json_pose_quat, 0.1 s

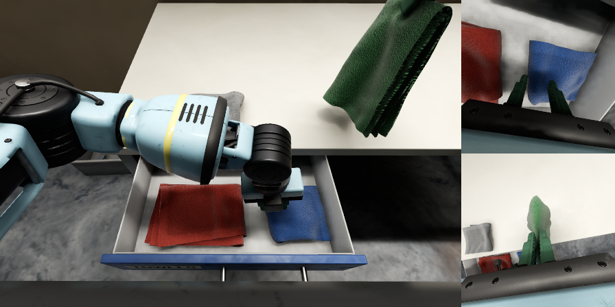R 580 -276 1063, 37 1 -93, 1 -100 0, 8. L 396 -97 729, 0 -20 -98, -1 -98 20, 38. Base. Head 0 56. Camera 213 0 1206, 56 0 -83, 0 -100 0
{"right": {"position": [0.580, -0.276, 1.063], "rotation": [0.002, -0.982, -0.003, -0.186], "gripper": 0.008}, "left": {"position": [0.396, -0.097, 0.729], "rotation": [0.100, 0.995, -0.007, -0.002], "gripper": 0.038}, "base": [0.000, 0.000, 0.000], "head": [0.001, 0.976]}

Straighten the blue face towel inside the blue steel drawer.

{"right": {"position": [0.580, -0.276, 1.064], "gripper": 0.004}, "left": {"position": [0.396, -0.097, 0.713], "rotation": [0.114, 0.993, -0.007, -0.002]}, "head": [0.003, 0.977]}
